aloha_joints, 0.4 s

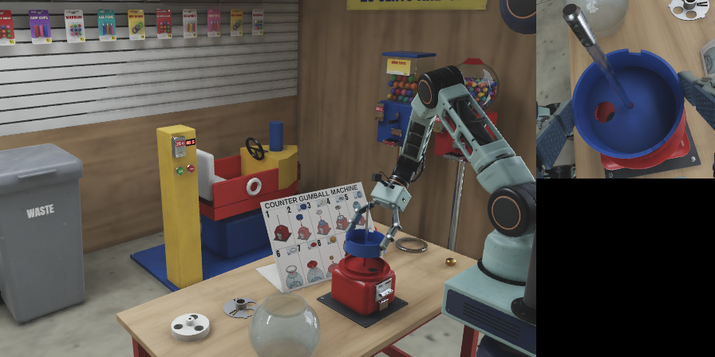R joints 14 47 -19 100 53 74 26, 480 -43 957, 0 69 -72, 100 0 0, 118. Torso joints 423. Base. Camera -409 1074 1604, 73 -61 -31, -64 -77 0
[0.240, 0.820, -0.325, 1.742, 0.932, 1.285, 0.454, 0.86, 0.423, 0.000, 0.000, 0.000]

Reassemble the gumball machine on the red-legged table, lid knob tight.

[0.239, 0.900, -0.323, 1.732, 0.978, 1.241, 0.396, 0.80, 0.422, 0.000, 0.000, 0.000]
